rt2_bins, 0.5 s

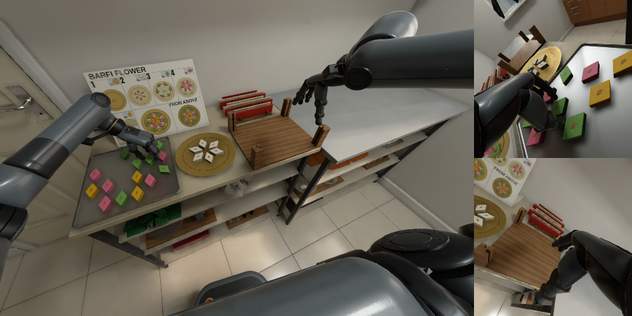R 498 -346 229, 0 0 -100, 100 0 0, 96, tips 17 -13 122, 29 106 123, 6 107 125, -18 107 121. L 631 213 27, 0 0 -100, 17 99 0, 22, tips 17 -19 124, 26 -71 125, 6 -43 74, -13 -40 67. Camera 127 -20 497, 65 -17 -74, -25 -97 0

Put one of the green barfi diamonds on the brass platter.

0 128 128 128 128 128 128 0 128 128 128 128 128 128 128 128 128 128 128 128 128 128 127 128 128 128 219 128 126 128 127 131 128 128 128 128 128 128 128
